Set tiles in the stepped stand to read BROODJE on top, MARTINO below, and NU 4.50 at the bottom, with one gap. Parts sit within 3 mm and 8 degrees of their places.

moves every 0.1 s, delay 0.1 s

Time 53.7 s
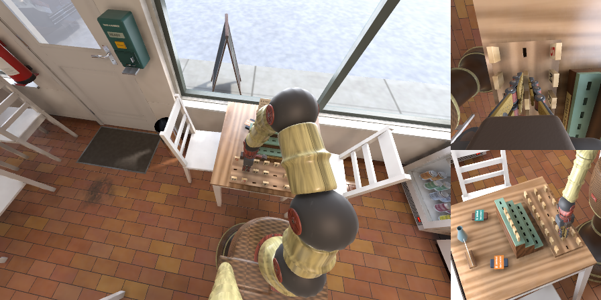C560 R532736357500600500518500598011e539572314

R502472500
R508466506
R516463511
R525462518
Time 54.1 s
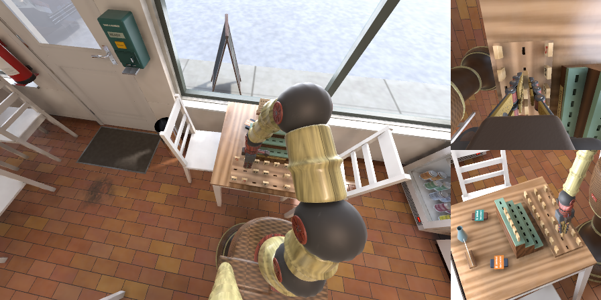C560 R534724359500600501518500598011e540564309

R533464523
R537466526
R538469527
R538471528
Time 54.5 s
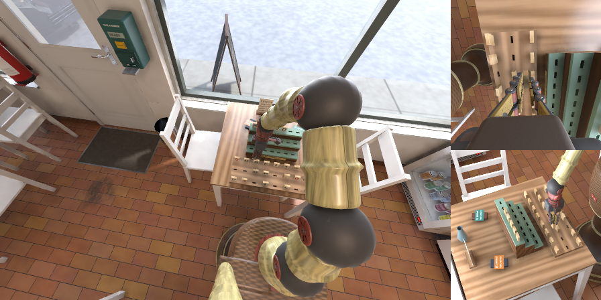C560 R547710368499600500518500598011e548558305

R539472528
R540473528
R541474529
R541476529
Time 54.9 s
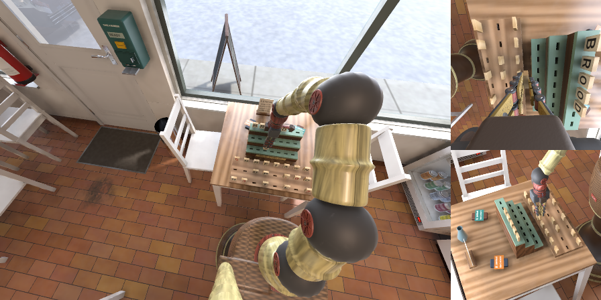C560 R563699380500600500518500598011e555556305

R541478529
R542479530
R542480530
R543483530
